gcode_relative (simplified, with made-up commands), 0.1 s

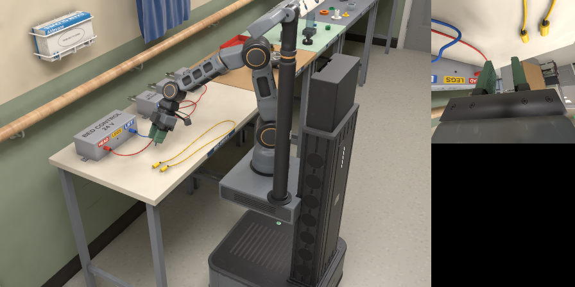R 420 246 90, 18 49 -85, -91 40 4, 30. Base. Camera -597 1437 1052, 45 -71 -54, -85 -52 -2

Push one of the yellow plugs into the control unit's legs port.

G91 G1 X-11.3 Y3.7 Z-4.2 A-1.2 B-0.2 C4.9 S29.5
